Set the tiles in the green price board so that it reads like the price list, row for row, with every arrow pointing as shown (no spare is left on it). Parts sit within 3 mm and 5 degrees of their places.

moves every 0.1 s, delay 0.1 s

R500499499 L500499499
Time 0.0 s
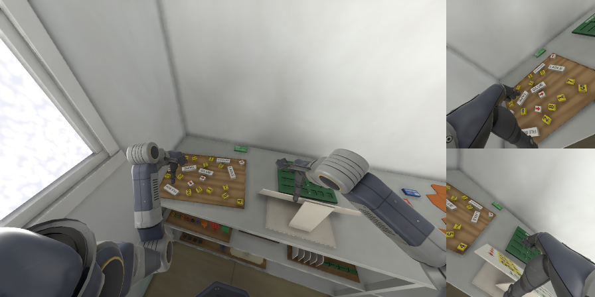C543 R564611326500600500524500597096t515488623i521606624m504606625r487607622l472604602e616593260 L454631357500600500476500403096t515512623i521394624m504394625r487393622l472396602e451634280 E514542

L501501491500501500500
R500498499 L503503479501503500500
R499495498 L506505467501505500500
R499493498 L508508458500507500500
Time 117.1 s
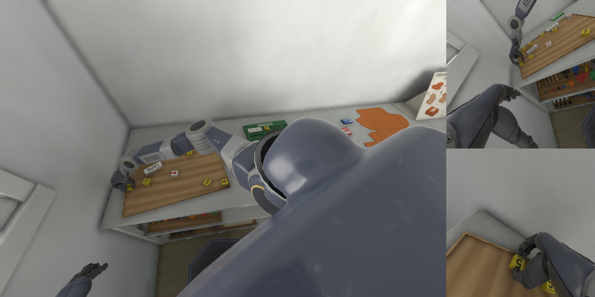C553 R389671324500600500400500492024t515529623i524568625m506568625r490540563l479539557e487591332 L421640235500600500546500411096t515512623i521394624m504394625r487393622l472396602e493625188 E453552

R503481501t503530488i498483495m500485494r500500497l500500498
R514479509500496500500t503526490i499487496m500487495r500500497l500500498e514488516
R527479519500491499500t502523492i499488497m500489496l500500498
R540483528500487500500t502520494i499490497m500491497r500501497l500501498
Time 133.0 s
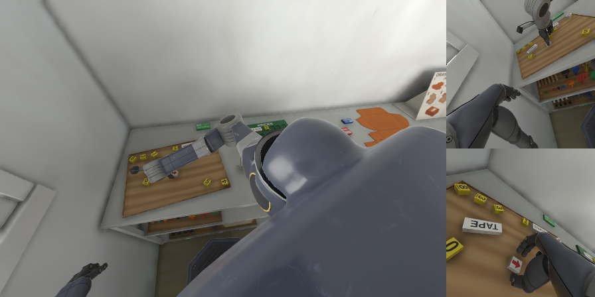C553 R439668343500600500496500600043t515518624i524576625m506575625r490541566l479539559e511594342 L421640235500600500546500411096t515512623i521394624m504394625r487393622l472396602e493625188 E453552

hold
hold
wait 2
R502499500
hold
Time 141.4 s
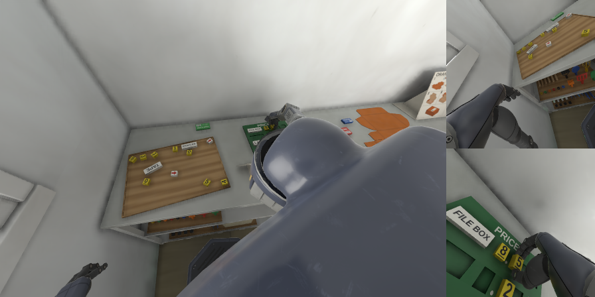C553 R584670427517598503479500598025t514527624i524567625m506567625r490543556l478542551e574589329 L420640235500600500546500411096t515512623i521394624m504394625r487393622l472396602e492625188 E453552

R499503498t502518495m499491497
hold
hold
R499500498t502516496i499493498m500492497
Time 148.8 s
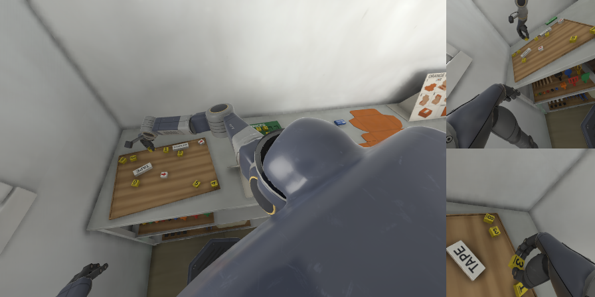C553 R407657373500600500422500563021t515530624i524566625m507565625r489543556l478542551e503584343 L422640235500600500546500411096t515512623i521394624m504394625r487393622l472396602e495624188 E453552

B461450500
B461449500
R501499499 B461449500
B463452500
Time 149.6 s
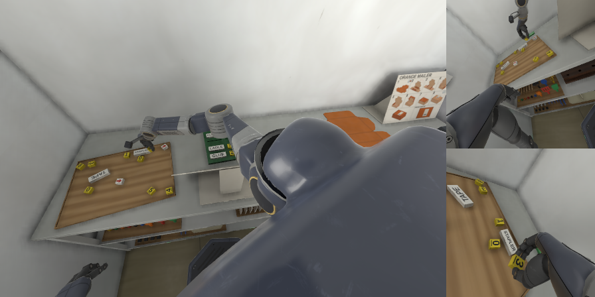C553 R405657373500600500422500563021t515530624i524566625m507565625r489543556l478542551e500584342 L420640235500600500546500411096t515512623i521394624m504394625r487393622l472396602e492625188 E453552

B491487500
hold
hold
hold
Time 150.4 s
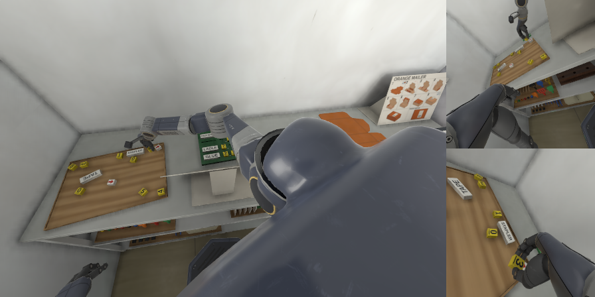C553 R406657373500600500422500563021t515530624i524566625m507565625r489543556l478542551e502584343 L421640235500600500546500411096t515512623i521394624m504394625r487393622l472396602e494625188 E453552

hold
hold
hold
R519497502500496500500
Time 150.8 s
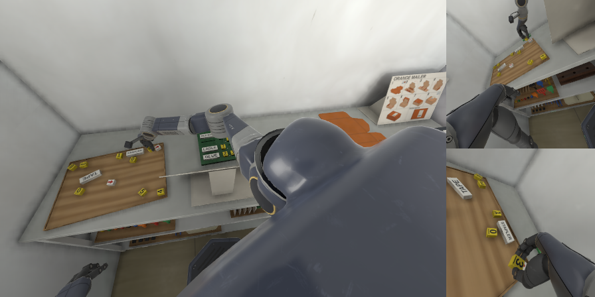C553 R406657373500600500422500563021t515530624i524566625m507565625r489543556l478542551e501584343 L421640235500600500546500411096t515512623i521394624m504394625r487393622l472396602e493625188 E453552

R538496505500492500500
R552497507500488500500e555501514
R559499507500486500500e559501510
R562500508500486500500e561502504
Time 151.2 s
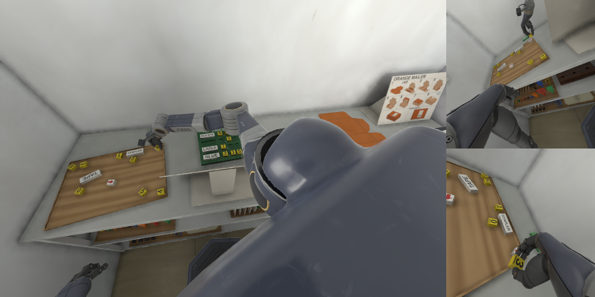C553 R419656375500600500416500554021t515530624i524566625m507565625r489543556l478542551e517585347 L421640235500600500546500411096t515512623i521394624m504394625r487393622l472396602e493625188 E453552

R561501508499485500500e558503498
R561501508499485500500t503520493e555505492
R561501508500486500500e551507487
R561501508500486500500
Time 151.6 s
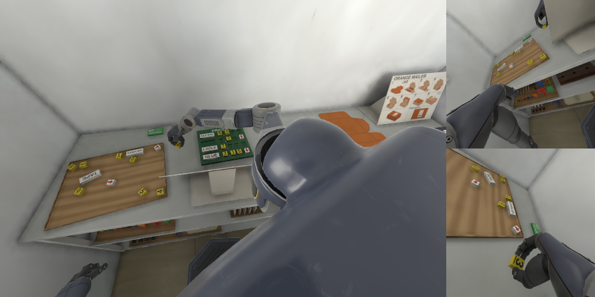C553 R446657379500600500406500535021t515530624i524566625m507565625r489543556l478542551e542586347 L421640235500600500546500411096t515512623i521394624m504394625r487393622l472396602e493625188 E453552

R562502508500485499500
R561503508500485499500
R560503508499485500500e528507482
R560504508500485500500e523504485
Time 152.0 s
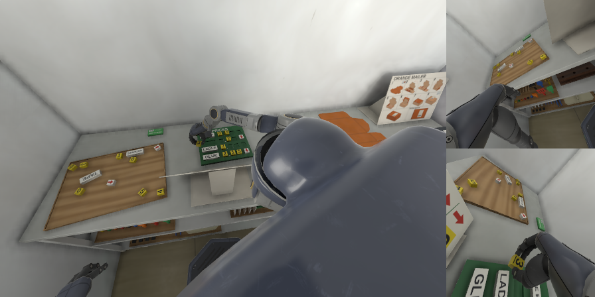C553 R472658383500600500401500514021t516530624i524566625m507565625r489543556l478542551e560591338 L421640235500600500546500411096t515512623i521394624m504394625r487393622l472396602e493625188 E453552

R561505508500485499500e518503487
R560506508500486499500e513502490
R557508508500486499500e508501494
R546511505500488499500e503501497
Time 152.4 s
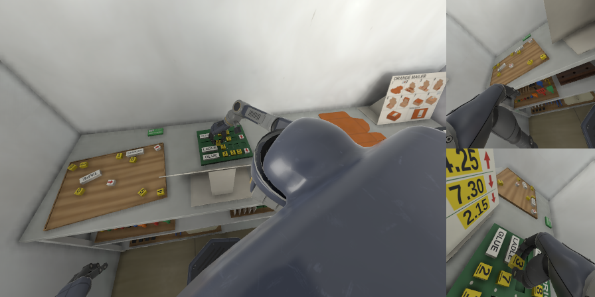C553 R499660386499600500400499493021t516530624i524566625m507565625r489543556l478542551e569592332 L421640235500600500546500411096t515512623i521394624m504394625r487393622l472396602e492625188 E453552

R533512504500492500500e499502500
R517512502500496500500
R505510500
R500506498
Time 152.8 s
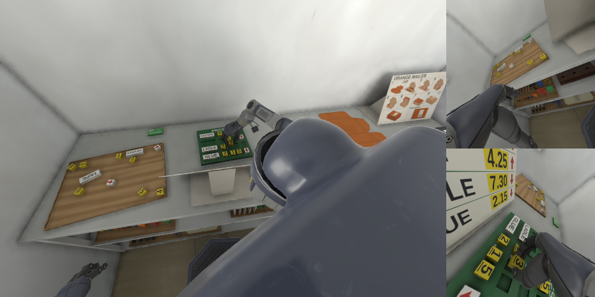C553 R514665389499600500402499480021t516530624i524566625m507565625r489543556l478542551e569593331 L420640235500600500546500411096t515512623i521394624m504394625r487393622l472396602e492625188 E453552

R500503499
R500501499
R500500499
hold
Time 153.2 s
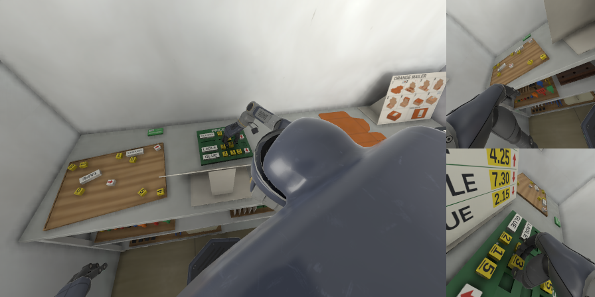C553 R514668389500600500402499480021t516530624i524566625m507565625r489543556l478542551e569594331 L420640235500600500546500411096t515512623i521394624m504394625r487393622l472396602e492625188 E453552

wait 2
R500501499500496500500
R500503499500493500500
R499505499501495500500
R499505499
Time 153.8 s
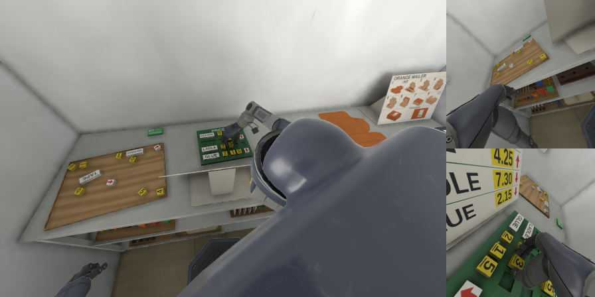C553 R514669389500600499403500475021t516530624i524566625m507565625r489543556l478542551e567594333 L420640235500600500546500411096t515512623i521394624m504394625r487393622l472396602e492625188 E453552

R500504499
R500503499
hold
hold
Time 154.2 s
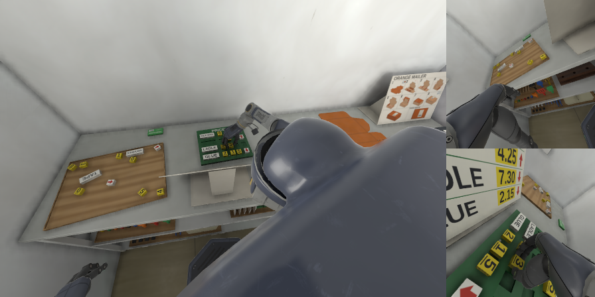C553 R514671389499600500404499473021t516529624i524566625m507564625r489543556l478542551e566595333 L420640235500600500546500411096t515512623i521394624m504394625r487393622l472396602e492625188 E453552

Rt501520493m499489495
hold
Rt501516496i499492498m499492497
Rt500506499i500498500m500497500
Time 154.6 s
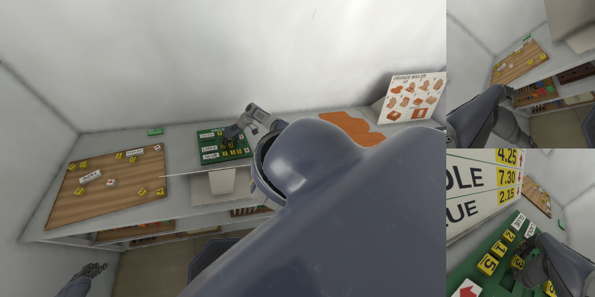C553 R513671389499600500404499473021t516529624i524565625m507564625r489543556l478542551e565595333 L420640236500600500546500411096t515512623i521394624m504394625r487393622l472396602e492625188 E453552

R500500499t500499500i500501500m500501500
Rt500499500i500503500m500503500
Rt500498500i500504500m500504500
R500498499i500503500
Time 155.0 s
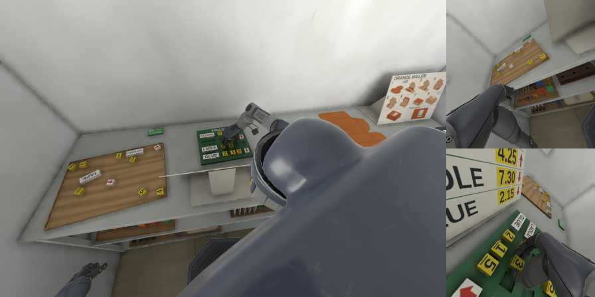C553 R514671389499600500404499473024t516527624i524567625m507565625r489543556l478542551e565595333 L420640236500600500546500411096t515512623i521394624m504394625r487393622l472396602e492625188 E453552

R500496499i500499500
R500492498i500499500m500503501
R500489498t500499500m500503501r500500501
R500491499i500501500m500501500l500500503
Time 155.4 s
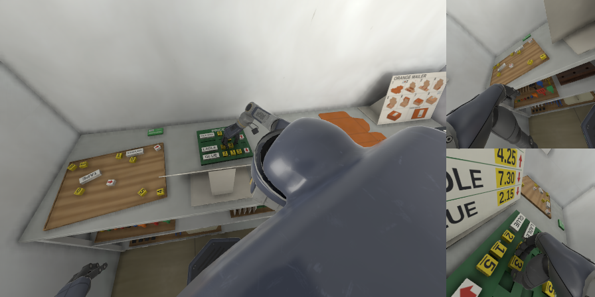C553 R514669389500600500404500473028t515526624i524568625m507568625r489543556l478542551e566595332 L420640235500600500546500411096t515512623i521394624m504394625r487393622l472396602e492625188 E453552

Rt500498500r500498506l501498505
Rr500499504l500499503
Rr500498506l501498505
R500497499500501500500t500496500i500505500m500505500r500500503
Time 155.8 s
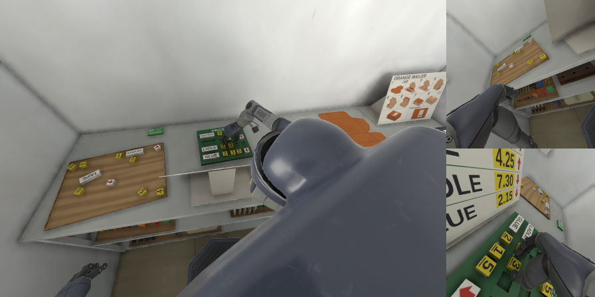C553 R514667389500600500404500473030t515524624i524569625m507569625r490542560l478540555e567594332 L420640235500600500546500411096t515512623i521394624m504394625r487393622l472396602e492625188 E453552

R499487503500507500500t500492500i500509500m500509500e506493499
R499478507500514500500r500500502l500500502e512489497
R498479511500522500500m500504500
R497485514500528500500
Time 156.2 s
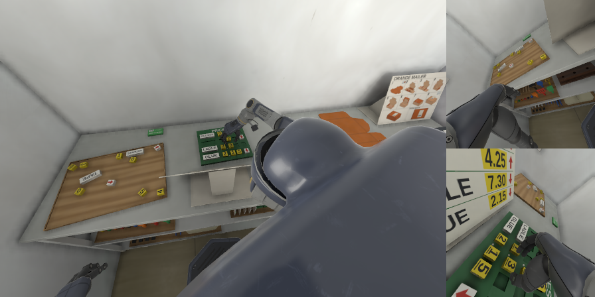C553 R513663391500600500401500484044t515518624i524577625m507577625r490541564l478539559e570592332 L420640235500600500546500411096t515512623i521394624m504394625r487393622l472396602e493625188 E453552

R497489516500530500500r500499501
R497493517500530500500l501500500e510495495
R496496517500531500500r500499501e508493498
R497498516500531500500e506492499
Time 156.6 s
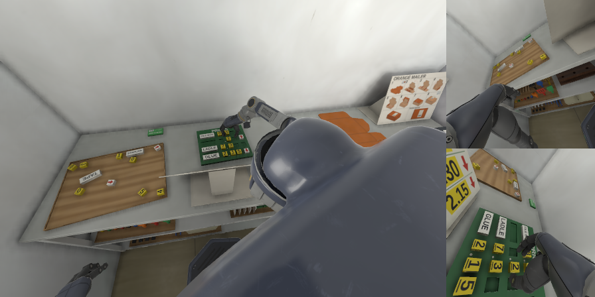C553 R512658398500600500404500527047t515516624i524578625m507578625r490540565l478539560e575590329 L420640235500600500546500411096t515512623i521394624m504394625r487393622l472396602e492625188 E453552

R497499515500531500500e503490502
R497500516500531500500e500487506
R495502516500530500500e495485511
R495504516501530500500
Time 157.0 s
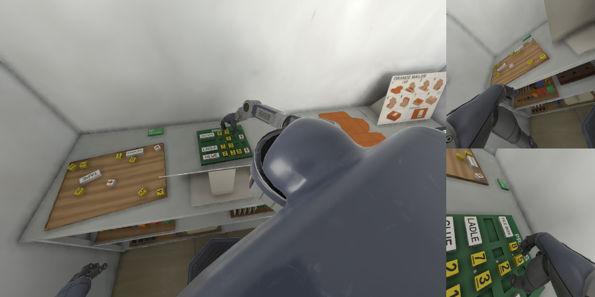C553 R511658405500600499426501567047t515516624i524578625m507578625r490540566l479539560e576586330 L420640235500600500546500411096t515512623i521394624m504394625r487393622l472396602e492625188 E453552

R496506516501530500500
R497508515500529501500
R498511511500524501500
R499512507500517500500
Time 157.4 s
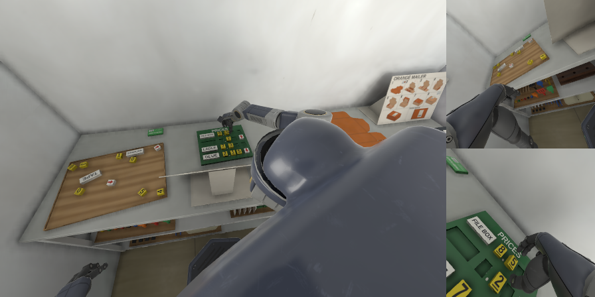C553 R509661413500600499462500592047t515516624i524578625m507578625r490540566l479539560e571583335 L420640235500600500546500411096t515512623i521394624m504394625r487393622l472396602e492625188 E453552

R500508503500509500500
R500503501
R500501499
R500500498
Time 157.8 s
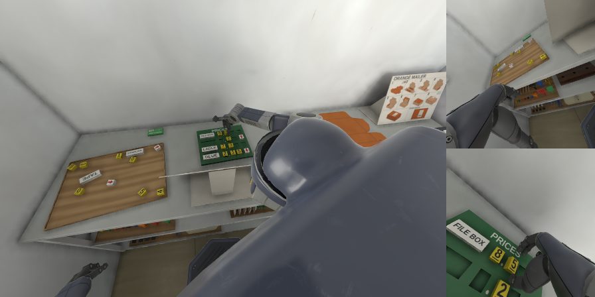C553 R509665415499600499477501597047t515516624i524578625m507578625r490540566l479539560e567587336 L421640235500600500546500411096t515512623i521394624m504394625r487393622l472396602e493625188 E453552

hold
hold
hold
R501499499499500504500
R502500499498500509500
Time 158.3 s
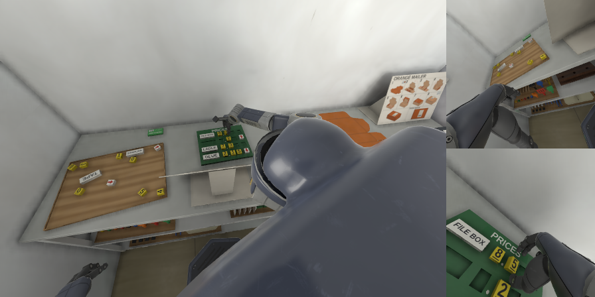C553 R509665415499600499477500597047t515516624i524578625m507578625r490540566l479539560e567587336 L420640235500600500546500411096t515512623i521394624m504394625r487393622l472396602e493625188 E453552

R503501499497500513500e508505492
R503502499497500515500
R502505500498500513500
R501508499499500509500
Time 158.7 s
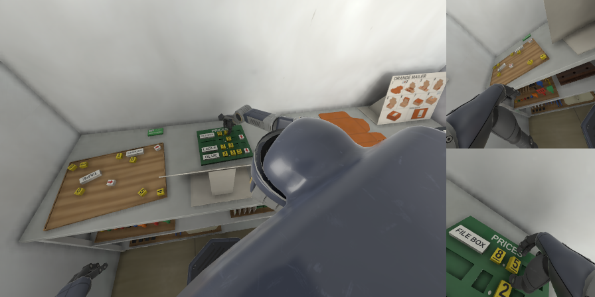C553 R509666415482598495477500597047t515516624i524578625m507578625r490540566l479539560e570589333 L420640235500600500546500411096t515512623i521394624m504394625r487393622l472396602e492625188 E453552

R501508499499500505500
R500507499
R499504499
hold
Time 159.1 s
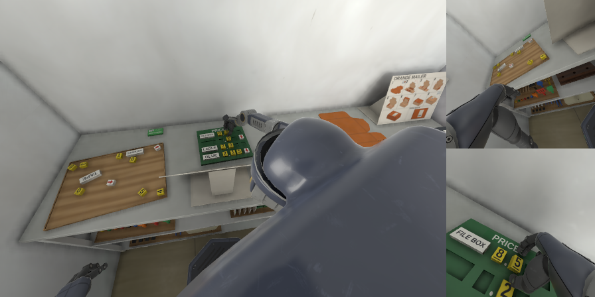C553 R509670415473596493477500597047t515516624i524578625m507578625r490540566l479539560e569594331 L420640235500600500546500411096t515512623i521394624m504394625r487393622l472396602e492625188 E453552

R501499498
hold
hold
R500500499t500504500i500496500m500496500
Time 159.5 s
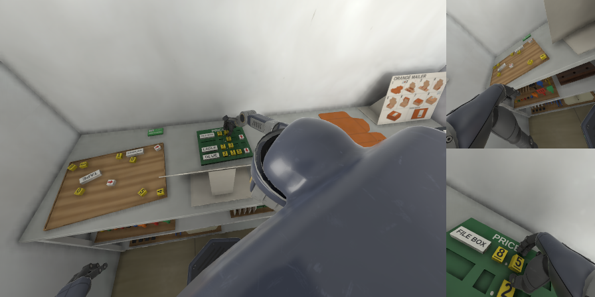C553 R509670415473596494477500597046t515517624i524578625m507578625r490540566l479539560e569595331 L420640235500600500546500411096t515512623i521394624m504394625r487393622l472396602e492625188 E453552

R500500499500501500500t500511500i500488500m500488500
hold
Rt500504500i499499500m500498500
Rt501515496i499494498m499494497r500501498l500500498
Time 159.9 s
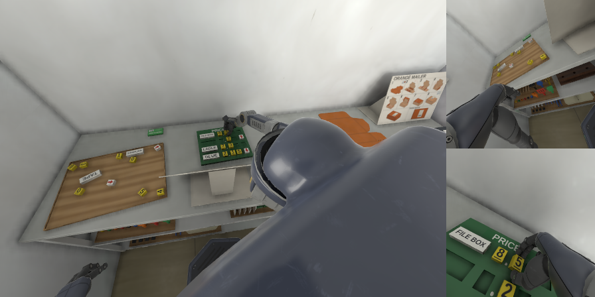C553 R509670415473596494477500597029t515525624i524569625m507569625r490540566l479539560e569595331 L420640235500600500546500411096t515512623i521394624m504394625r487393622l472396602e492625188 E453552

Rt502526491i498488496m499489495r500500497
R500497499t503530489i498485496m499485495l501500497e502496500
R500492499i498485496r500500497e503494501
R500486499i498484496m500485495r500500497l501501497e505492501
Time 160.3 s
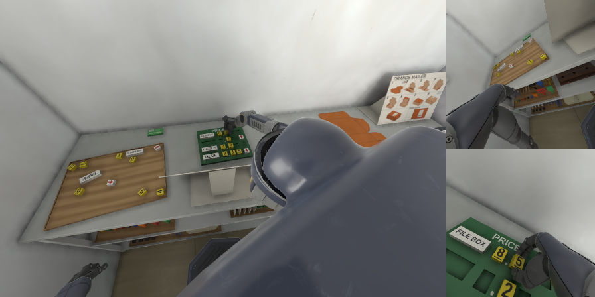C553 R509670415473596494477500597025t516529623i523568625m506568624r490540564l479539558e569594331 L420640235500600500546500411096t515512623i521394624m504394625r487393622l472396602e492625188 E453552

R500482498501500499500t502522493i499488497m500489496e506488503
R498481498502500492500t501520493i499489497m500490496r500500497l500500498e503479509
R496484498503501484500t501518494i500491498m499491497l500500498
R496496498504502482500t501518495m499492497r500501497l500500498
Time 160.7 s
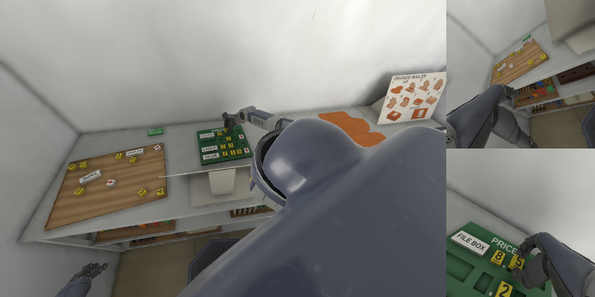C553 R509664415478597495478500597025t516528624i523568625m507567625r490540560l479540555e571588333 L420640235500600500546500411096t515512623i521394624m504394625r487393622l472396602e492625188 E453552

R497508499504502484500t501516495i499492498l500501498
R498512499503501491500t501514496i499493498m500493498r500501498l500501498
R499510499501501497500m500494498r500501498
R501507499m500493498l500501499
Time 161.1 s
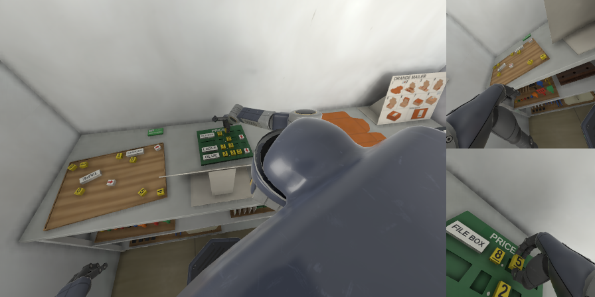C553 R509666415499600500480500598025t516528624i523568625m506567625r490541557l478541552e567585337 L421640235500600500546500411096t515512623i521394624m504394625r487393622l472396602e493625188 E453552

R501503499t501515496r500501499
Rt501516495i499492498m500492497r499502499
R499500498
hold
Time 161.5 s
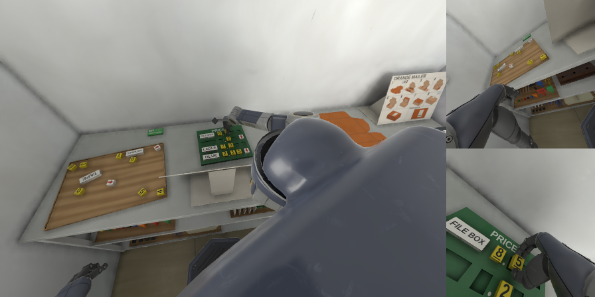C553 R509668415500600500480500598025t515528624i524568625m506568625r490542556l478542551e566586337 L420640235500600500546500411096t515512623i521394624m504394625r487393622l472396602e492625188 E453552

hold
Rt501518495i499491498
Rm499491497
hold
hold
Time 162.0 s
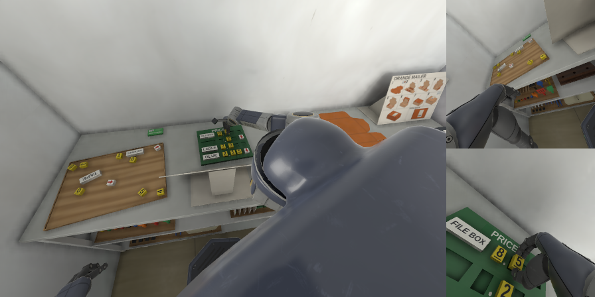C553 R509668415500600500480500598025t515528624i524568625m506567625r490543556l478542551e565587337 L420640235500600500546500411096t515512623i521394624m504394625r487393622l472396602e492625188 E453552

R500500499500498500500
R500502498t501517495i499492498m500492497
R500504498501498500500
R500505499
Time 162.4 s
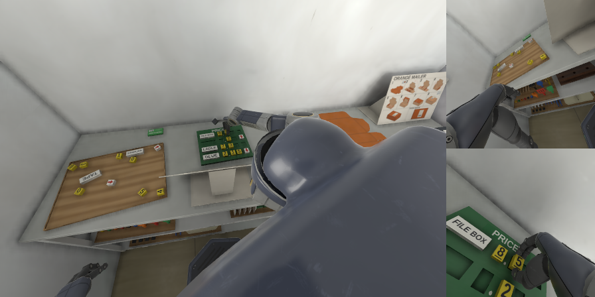C553 R508669415500600500478500598025t515528624i523568625m506567625r490543556l478542551e565587337 L420640235500600500546500411096t515512623i521394624m504394625r487393622l472396602e493625188 E453552

R501504499500500500500
R500502499
R500501499
hold
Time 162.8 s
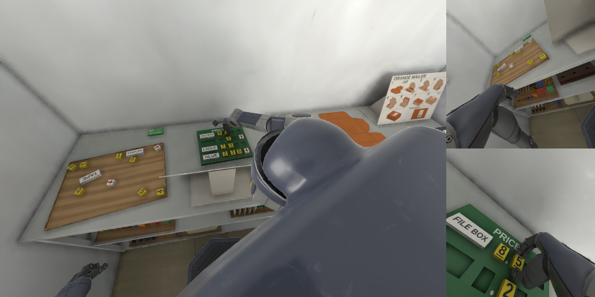C553 R509671415500600500478500597025t515528624i523568625m506567625r490543556l478542551e565588337 L420640235500600500546500411096t515512623i521394624m504394625r487393622l472396602e493625188 E453552

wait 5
Rt500516496
hold
hold
Rt500508498i500496499m500496499
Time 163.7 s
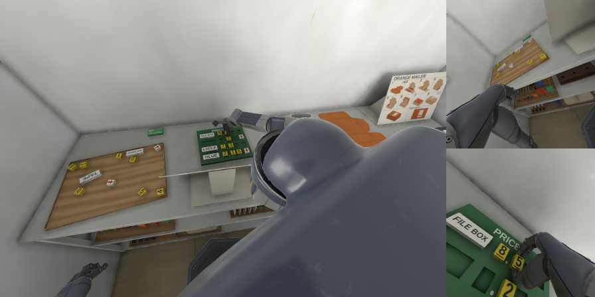C553 R509671415500600500478500598025t515528624i523568625m506567625r490543556l478542551e565588337 L420640235500600500546500411096t515512623i521394624m504394625r487393622l472396602e492625188 E453552

R501499499t501500500i500500501m500499500
Rt500499500i500502500m500501500
R500498499t500498500i500503500m500503500
R500497499t500497500i500504500m500504500
R500494499t500493500i500506500m500506500r500499502l500499501e501494502
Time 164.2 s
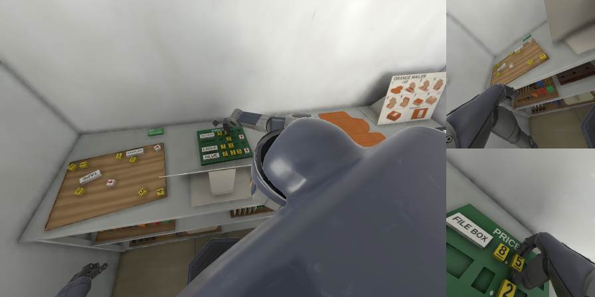C553 R509671415500600500478500598029t515525624i524570625m506569625r490543556l478542551e565588337 L421640235500600500546500411096t515512623i521394624m504394625r487393622l472396602e492625188 E453552

R500483499i500504500r501497503l500500503
R500470499i500503500r500499505l500499503
R500456499t500498500r500499503l501498506
R500445498m500501500r500501505e512470502
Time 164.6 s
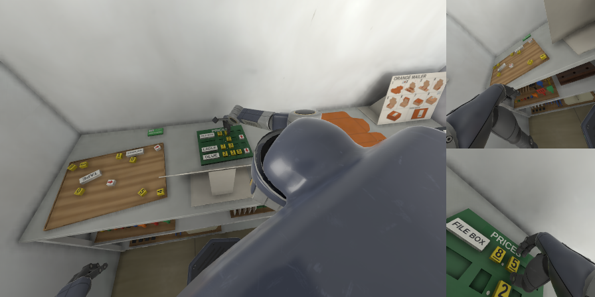C553 R509664415500600500478499598041t515519624i524575625m506575625r490541559l478541553e567584337 L421640235500600500546500411096t515512623i521394624m504394625r487393622l472396602e493625188 E453552

R500440498r500499505l500500503e512463502
R499439498500499500500r500499505l500500502
R496440495500496500500
R492444489500491500500e508471497
